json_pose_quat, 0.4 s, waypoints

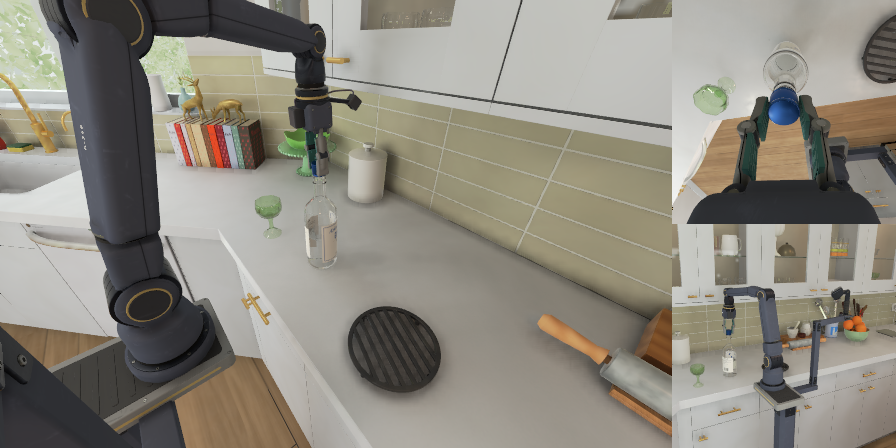R 481 95 283, 5 1 -100, -14 -99 -2, 33. Camera 164 -389 512, 50 66 -56, 80 -61 0
{"arm": {"position": [0.481, 0.095, 0.283], "rotation": [0.007, -0.997, 0.071, -0.027], "gripper": 0.033}}

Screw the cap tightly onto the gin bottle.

{"arm": {"position": [0.479, 0.095, 0.275], "rotation": [0.002, -0.997, 0.071, -0.002], "gripper": 0.000}}
